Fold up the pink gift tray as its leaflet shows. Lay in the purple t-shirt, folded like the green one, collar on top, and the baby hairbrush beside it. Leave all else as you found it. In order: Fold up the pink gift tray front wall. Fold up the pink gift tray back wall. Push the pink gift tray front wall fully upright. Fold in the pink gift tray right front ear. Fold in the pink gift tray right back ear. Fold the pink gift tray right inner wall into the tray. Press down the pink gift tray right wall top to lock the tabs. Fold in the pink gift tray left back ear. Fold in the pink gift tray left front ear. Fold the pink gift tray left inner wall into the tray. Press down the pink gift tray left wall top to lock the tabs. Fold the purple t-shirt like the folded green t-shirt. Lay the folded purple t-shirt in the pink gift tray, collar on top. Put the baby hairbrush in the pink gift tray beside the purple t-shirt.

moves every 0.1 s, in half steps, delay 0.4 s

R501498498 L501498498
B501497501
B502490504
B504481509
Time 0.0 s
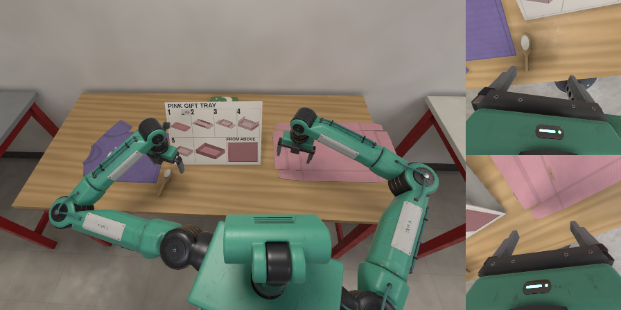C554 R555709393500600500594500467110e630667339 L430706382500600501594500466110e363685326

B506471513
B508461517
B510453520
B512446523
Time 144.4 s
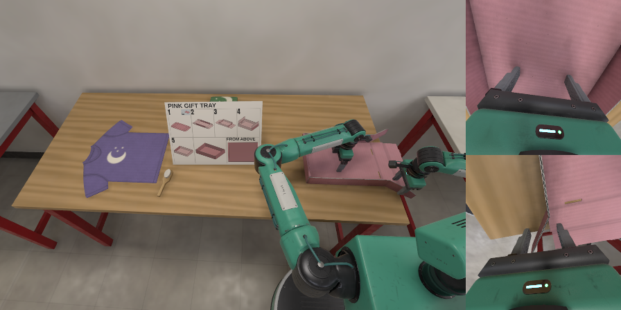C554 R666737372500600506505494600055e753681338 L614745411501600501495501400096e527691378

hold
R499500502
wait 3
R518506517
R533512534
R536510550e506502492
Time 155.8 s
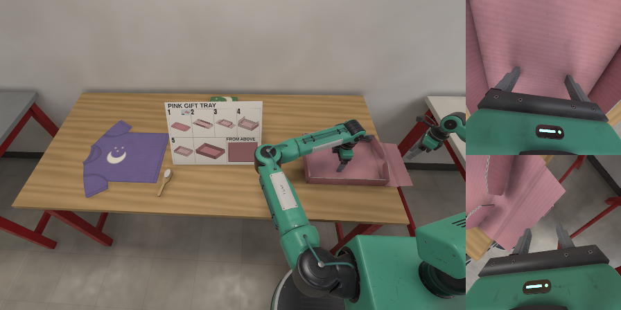C554 R696738414471596499564521574052e757686333 L614745411501600501495501400096e527691378

R508508491487522516500
R508512488487522516500
R507514486487524516500
R505516484487524516500
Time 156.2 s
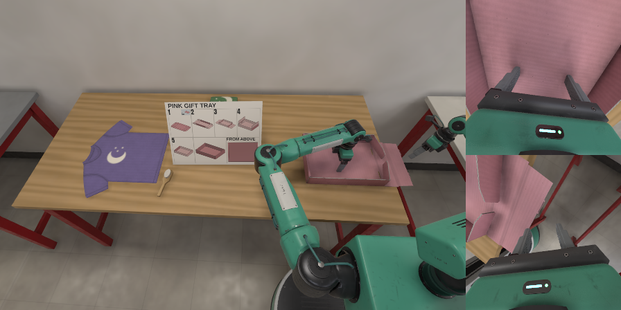C554 R699738414462593501575530558052e759687329 L614745411501600501495501400096e527691378

R503518485487524516500
R502522482486524517500
R501522484486522517500
R502524487487522516500
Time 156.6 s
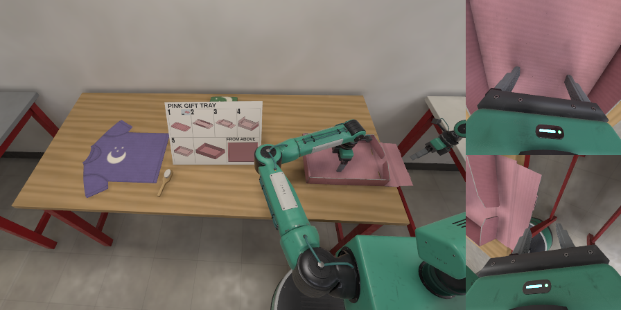C554 R702741411452588499580544541052e762690325 L614745411501600501495501400096e527691378

R498526489487524516500
R491530489487522516500
R487532491486520517500e502512494
R483532493488516514500
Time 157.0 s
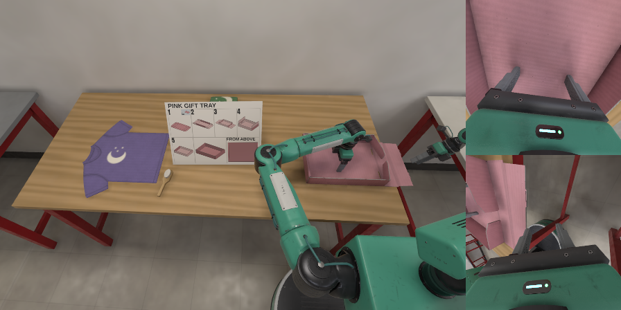C554 R702745408441581500579557522052e764693320 L614745411501600501495501400096e527691378

R482526498491512511500
R487516498
hold
hold
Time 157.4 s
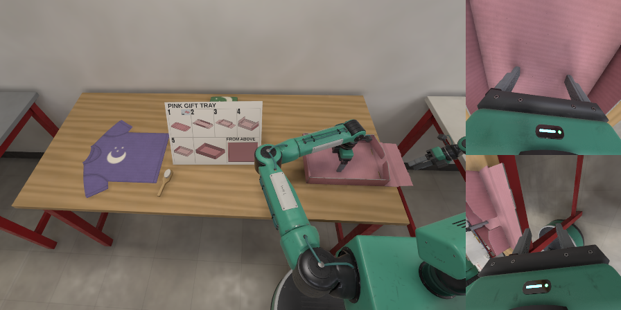C554 R701751406432573503574568504052e765696316 L614745411501600501495501400096e527691378

hold
hold
R480496501
R463492502
